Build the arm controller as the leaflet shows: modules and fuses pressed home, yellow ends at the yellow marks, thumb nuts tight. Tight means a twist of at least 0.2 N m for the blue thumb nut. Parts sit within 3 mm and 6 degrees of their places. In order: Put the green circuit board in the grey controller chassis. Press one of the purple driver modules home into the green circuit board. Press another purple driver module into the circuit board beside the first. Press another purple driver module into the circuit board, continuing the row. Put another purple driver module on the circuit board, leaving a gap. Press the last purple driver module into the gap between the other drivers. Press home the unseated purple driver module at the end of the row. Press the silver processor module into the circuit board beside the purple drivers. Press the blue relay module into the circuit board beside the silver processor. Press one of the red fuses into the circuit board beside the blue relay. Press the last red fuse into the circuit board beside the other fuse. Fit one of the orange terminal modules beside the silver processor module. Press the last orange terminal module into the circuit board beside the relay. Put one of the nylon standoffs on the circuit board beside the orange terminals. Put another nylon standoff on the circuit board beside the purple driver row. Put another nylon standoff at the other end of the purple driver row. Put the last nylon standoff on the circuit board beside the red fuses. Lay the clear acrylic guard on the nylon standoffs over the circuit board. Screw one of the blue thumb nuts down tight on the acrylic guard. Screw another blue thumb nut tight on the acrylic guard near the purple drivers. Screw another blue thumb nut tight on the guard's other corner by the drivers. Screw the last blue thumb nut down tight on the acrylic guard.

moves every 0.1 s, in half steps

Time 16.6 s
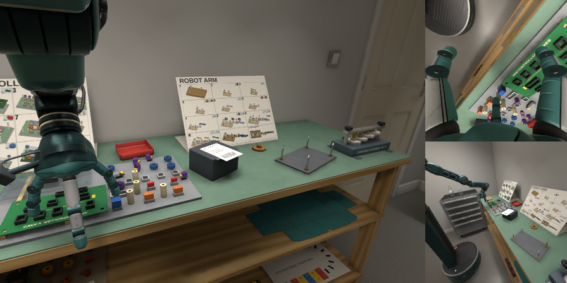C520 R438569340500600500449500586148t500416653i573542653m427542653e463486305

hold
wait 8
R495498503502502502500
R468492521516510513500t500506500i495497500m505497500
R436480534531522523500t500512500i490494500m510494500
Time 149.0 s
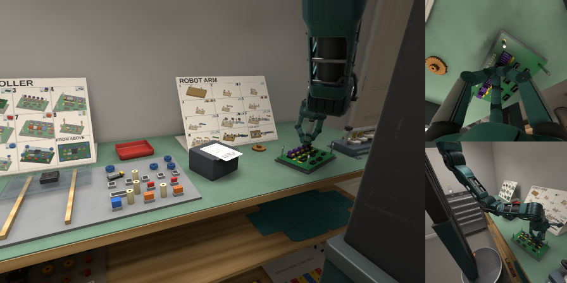C520 R588572457495600505566507425000t500492653i507504653m494504653e567517385

R525494522491500490500m505497497
R523500520492500494500
R515504514
R509508508499500498500
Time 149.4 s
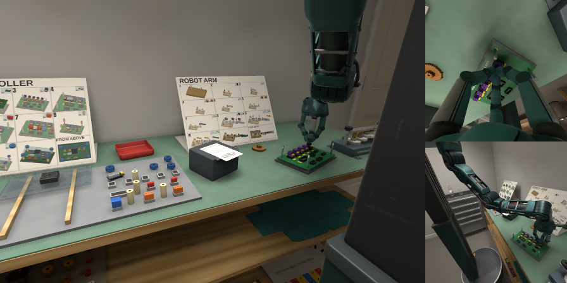C520 R593572460500600500566500425000t500492653i507504653m494504653e570510391

R502510501
R500512500
R500516500m505497497
R500520500
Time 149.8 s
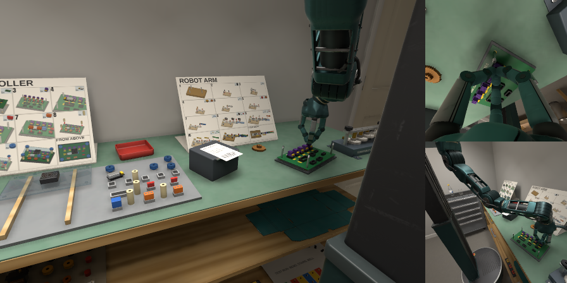C520 R593573461500600500566500425000t500492653i507504653m494504653e571509392

R500522500
R500522500t500503498
R500524500
hold
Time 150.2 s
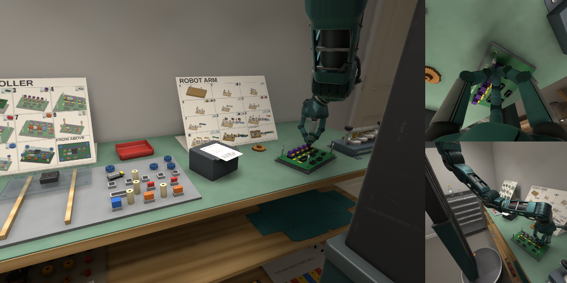C520 R593573461501600501566500425000t500492652i507504652m494504652e571509392

Ri496498498
Rm505497498
hold
R500522500m504497498
R500516500t500499499i500500499m500500499
R500508500t500491500i507504500m492504500
R500500500t500487501i512507501m487507501
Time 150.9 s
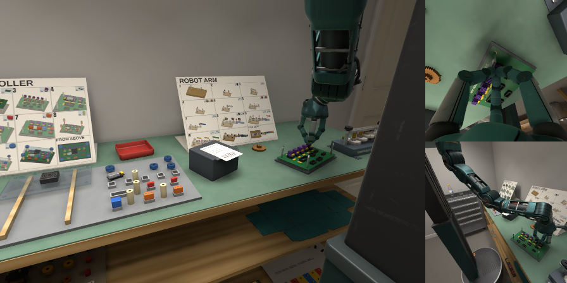C520 R593573461501600500566500425002t500490651i508504651m493504651e570509392

R499488498t500488501m486508502
R497472497t500494500i509505501
R490460495500498500500i503502500m497502500
R458452486500492500500
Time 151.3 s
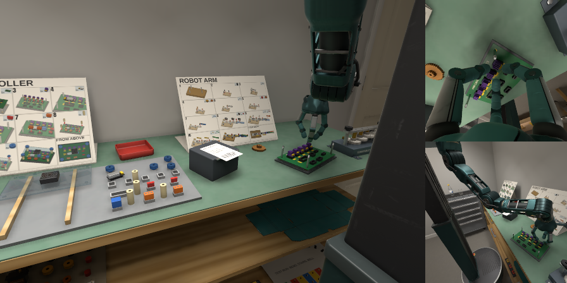C520 R593568460501600500566500425028t500478652i519511652m480512653e570511391

R423450475500486500500m502499500
R398468466500482500500t500501500i499500500
R383488460498480501500
R378498456499478502500
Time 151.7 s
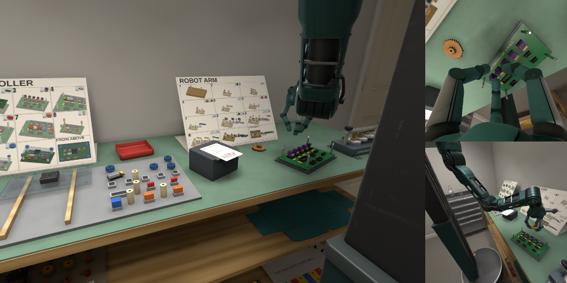C520 R573561454501600501575500434026t500479652i519511652m481511653e559521384

R380500457499478502500i499499500
R380502457498478501500
R383502458498478501500
R383502458498480501500
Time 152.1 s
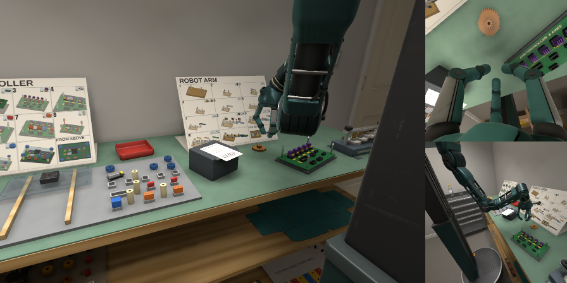C520 R547561444501600501585500447025t500479652i518510652m482511653e546528376

R382502457499480502500
R384500456501478502500
R387500457501478502500
R385500458499480502500
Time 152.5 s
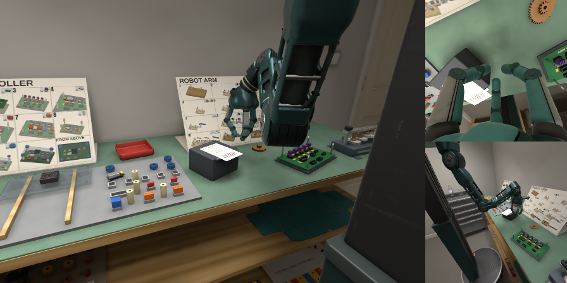C520 R521561435501600501592500461025t500479652i518510652m482511653e537532368

R387500457498480501500
R387500457498478501500
R386502455501478502500
R388502455501480502500
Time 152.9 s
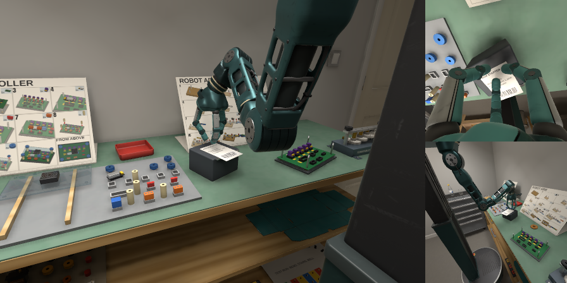C520 R497561425501600501597499477025t500479652i518510652m482511653e529533364

R388500457499480502500
R389498459499478502500
R388500457501478502500
R390500456501480502500
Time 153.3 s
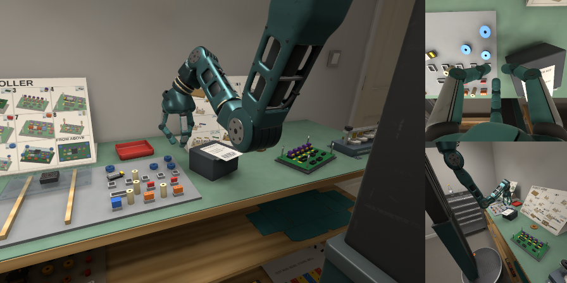C520 R472561416501600500600499492025t500479652i518510652m482511653e521532364

R390500456500480500500
R390500456498478501500
R390498456499478502500
R393498457501478502500
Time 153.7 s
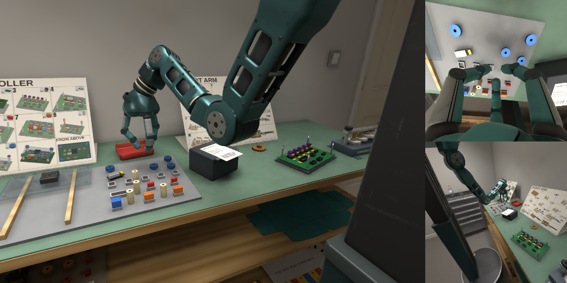C520 R448561406501600500600499508025t500479652i518510652m482511653e509528365

R397500458501480502500
R416500465499484502500
R442498476499488502500
R472498490
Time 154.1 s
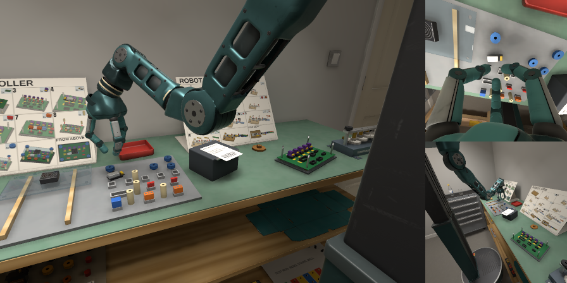C520 R430561398501600500598499521025t500479652i517510652m482511653e498523365

R493500498
R500500500501500502500
hold
R500502500t500497500i503502500m498501499
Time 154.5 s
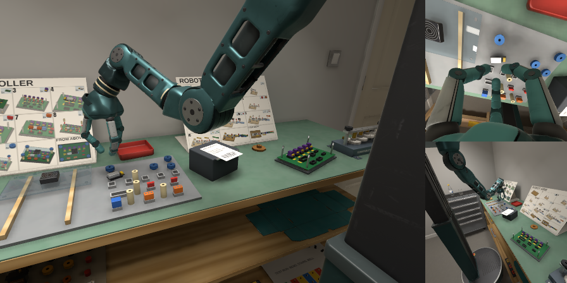C520 R429561398500600500598500522025t500479652i517510652m482511653e497523365

R500516500t500496500i504502500m497502499
R501534502m497502500
R501552502500502500500
R500560500
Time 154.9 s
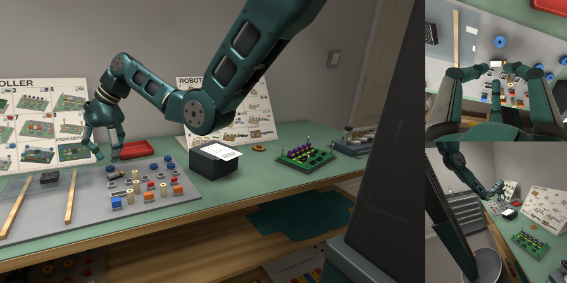C520 R429568398500600500598500521032t500476652i521512652m479512652e498524365

R499556498
R499546498
R500534500
R500522500
